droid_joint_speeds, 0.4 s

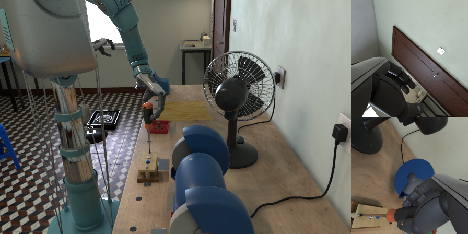R joints -15 86 -43 122 28 -90 122, 128 -534 191, -43 -16 -89, 31 -95 3, 22, tips 13 28 124, 21 63 125, 5 67 125. L joints 32 57 -98 118 -55 -94 114, 380 298 253, 71 25 -65, -64 -13 -75, 31, tips 15 -24 124, 21 -70 126, 4 -70 125. Torso joints 596. Base. Camera -322 -1303 577, 54 74 -41, 80 -59 -2

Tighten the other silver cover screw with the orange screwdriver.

[-0.09, 0.11, -0.09, 0.15, -0.29, 0.11, -0.04, 0.92, 0.000, 0.000, 0.000, 0.000, 0.000, 0.000, 0.000, 0.000, 0.000, 0.00, 0.00, 0.00, 0.00, 0.00, 0.00, 0.00, 0.68, 0.000, 0.000, 0.000, 0.000, 0.000, 0.000, 0.000, 0.000, 0.000, 0.000, 0.000, 0.000, 0.000]
